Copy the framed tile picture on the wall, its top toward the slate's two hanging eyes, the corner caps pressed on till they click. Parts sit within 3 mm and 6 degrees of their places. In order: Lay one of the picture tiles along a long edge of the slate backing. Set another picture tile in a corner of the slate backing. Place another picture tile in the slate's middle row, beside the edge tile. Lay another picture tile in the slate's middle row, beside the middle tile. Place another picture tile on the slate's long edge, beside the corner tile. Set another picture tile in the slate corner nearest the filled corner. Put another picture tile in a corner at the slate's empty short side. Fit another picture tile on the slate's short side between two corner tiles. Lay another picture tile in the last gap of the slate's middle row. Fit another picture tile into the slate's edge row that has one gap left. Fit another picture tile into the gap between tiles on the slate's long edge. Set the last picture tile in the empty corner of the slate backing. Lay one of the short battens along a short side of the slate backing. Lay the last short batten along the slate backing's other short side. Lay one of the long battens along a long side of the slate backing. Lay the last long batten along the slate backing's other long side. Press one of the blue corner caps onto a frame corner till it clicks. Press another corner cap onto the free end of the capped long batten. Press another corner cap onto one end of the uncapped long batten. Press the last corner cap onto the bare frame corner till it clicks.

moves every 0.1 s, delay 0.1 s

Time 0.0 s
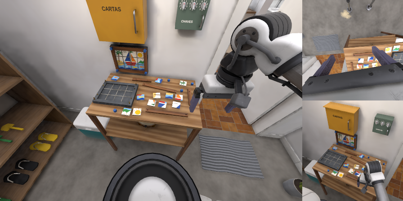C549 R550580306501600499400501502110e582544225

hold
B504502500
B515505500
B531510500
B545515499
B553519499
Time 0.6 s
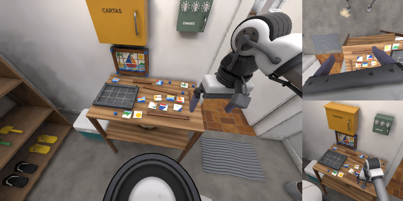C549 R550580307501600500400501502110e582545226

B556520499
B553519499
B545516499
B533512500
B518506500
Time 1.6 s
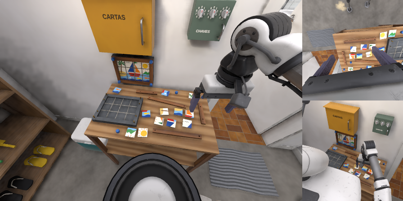C549 R550580306501600499400501502110e582544226

hold
R500501500500500500460
R500505502500501500460
R501513506500501500460
R504530515500503500500
R506548524500506500500e509513517
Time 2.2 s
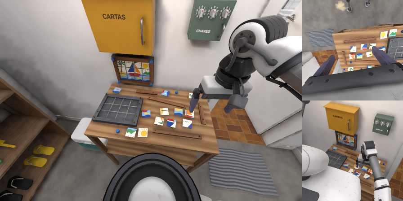C549 R551583307501600499400501503109e583545226

R508565532500508500472e512519523
R509575536501509500500e513526530
R509582538501509500500e514533533
R509583537501509500500
R508579533501508500500
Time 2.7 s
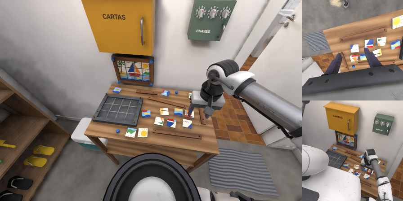C549 R554615323500600499401500516066e589556240

R507569528501507500500
R505553520501505500500
R503537514
R502521507
R501509503501501499500
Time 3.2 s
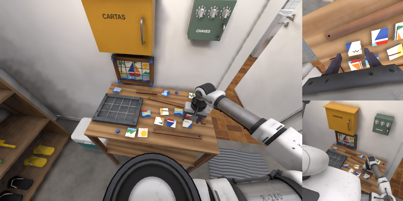C549 R557647335500600499403500526066e591572253

R501502501
hold
hold
R499506501
R497513501
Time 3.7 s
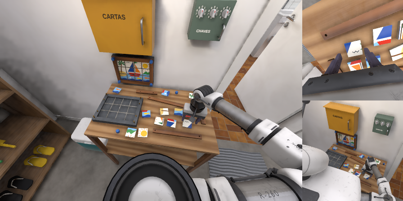C549 R557649336501600500404500526066e591573254

R497517501500499501500
R498517501
R499512500500500500500
R500508500
R500504500
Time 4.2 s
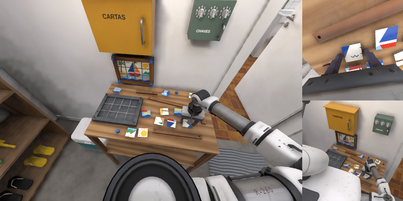C549 R556657336500600500403500526066e591577255

hold
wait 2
R500499500500500500460
R500499500500500500460
R500500500500500500460
hold
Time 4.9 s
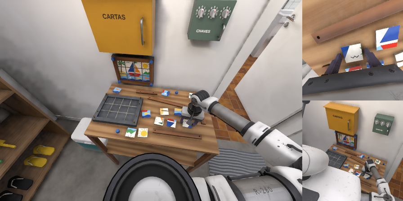C549 R556657336500600500403500526066e591577255

hold
R500500500500500500460
R500500500500500500490
R500500500500500500490
R498498501500500500490
R494494502
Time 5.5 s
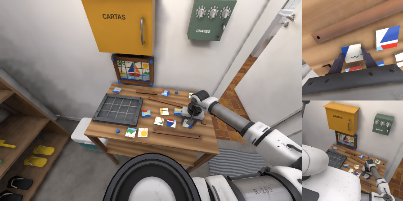C549 R556657336500600500403500526053e591577255

R483489506500499500500
R468484512
R453480518500498500500e494495537
R443479522e490496547
R438482523500498500500e485497554
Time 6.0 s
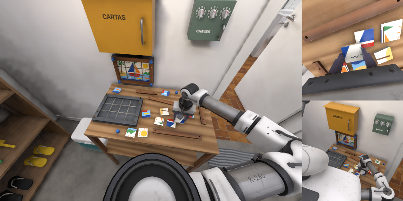C549 R544651341500600500403500525053e590575264

R437486523500498501500e481497555
R437491524500498501500e476499556
R437496524500498501500e472503556
R436499524500498500500e467504556
R436499524500498500500e461504555
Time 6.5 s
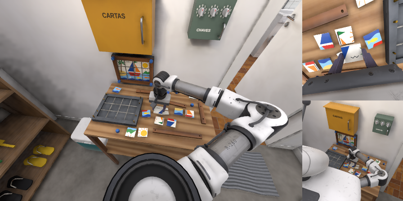C549 R509645354500600500402500521053e579574293

R437501523500498500500
R437499524
R437499524501498501500
R437499523501498501500
R438500523501498501500
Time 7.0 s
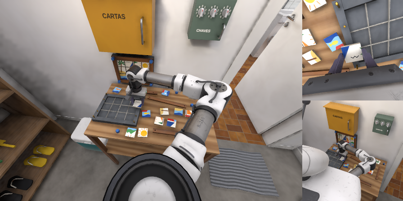C549 R477644366500600500402500518053e557575319

R439500523500498500500
R443502522500498500500
R451504519
R463507515501499501500
R475507511
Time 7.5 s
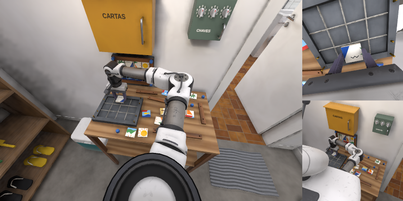C549 R448646377500600499401500515053e530577334

R486506507
R493504503
hold
hold
hold
hold
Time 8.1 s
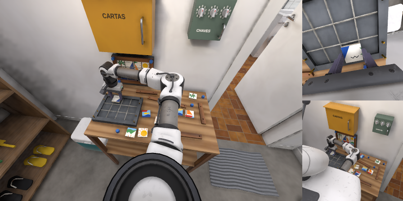C549 R442648379500600500401500515053e522578336

R501502500500499499500
R502505500501499499500
R502507500
R502507500501500499500
R501506500
R500505500
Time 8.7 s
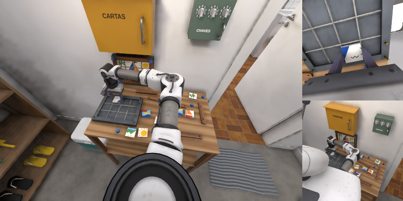C549 R443650379501600501401501514053e522579336

R500504500
hold
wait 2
R500500500500500500513
hold
hold
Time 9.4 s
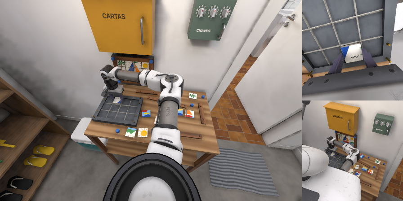C549 R443652379501600501401501514053e522580336

hold
hold
hold
R500499500
R500496500
R499493503500501500500
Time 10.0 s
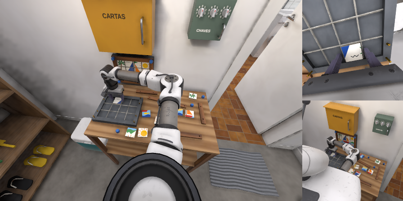C549 R443652379501600501401501514066e522580336

R497490508501502500500
R493491519503504500500
R487495533506507500500
R482500544507510499500
R481504548508511498500
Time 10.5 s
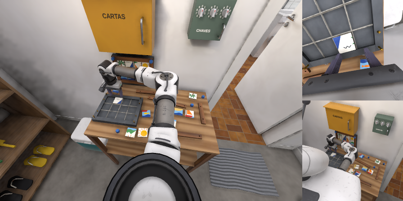C549 R440648389502600507402500521066e517578337

R483506543508510498500
R488507532506508499500
R493506520504505500500
R497504511
R498502505
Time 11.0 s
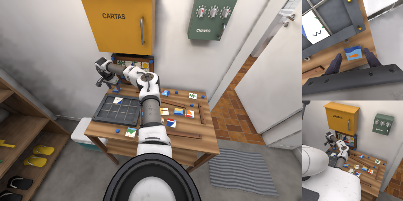C549 R433651405506599515406500535066e499580338

hold
hold
hold
R501504500500501499500
R502509501
R502512502
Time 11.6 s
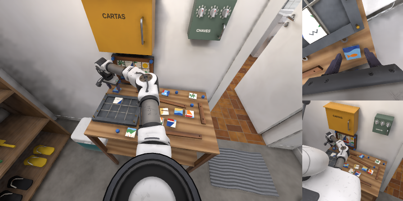C549 R433652406506599516406500535066e497580338

R503512502500500499500
R502509501
R500506501
hold
hold
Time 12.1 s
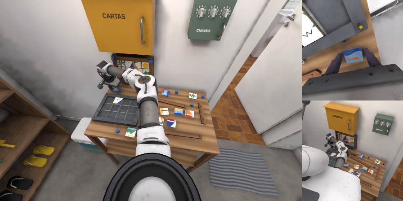C549 R434657407507598516406501535066e496583338

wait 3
R500500500500500500460
R500500500500500500460
R500500500500500500460
hold
R500500500500500500460
R500500500500500500490
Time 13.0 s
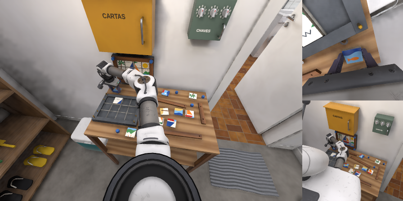C549 R434657407507598516406501535053e496583338

R500498500500500500490
R500495500500500500490
R502489498
R504483494
R509479483500498500500
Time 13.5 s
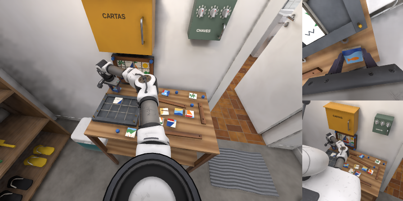C549 R434655407508598516406501535053e497582338

R517479467500496500500e545486499
R526481452500495500500e559485495
R532485442499495500500e562487491
R535491436499494499500
R535496434499494499500
